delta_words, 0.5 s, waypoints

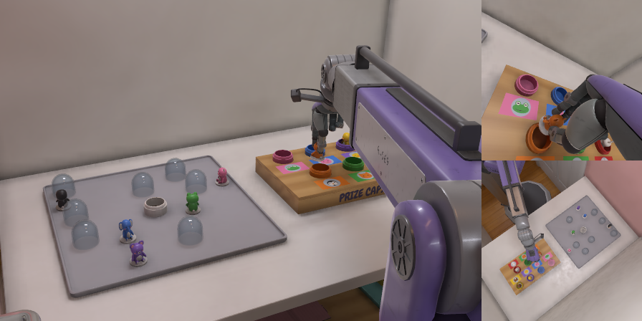R 181 497 1115, -1 100 -1, 0 1 100, 12, tips 15 29 122, 24 57 122, 6 56 123, -8 29 69, -17 31 61. Base. Camera 605, 0 43 90, 100 0 0

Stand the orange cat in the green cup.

R right 86 down 4 away 20 tipaway 0 close 12t500507498i498497499m500496499r500500499l501500500 B500500500
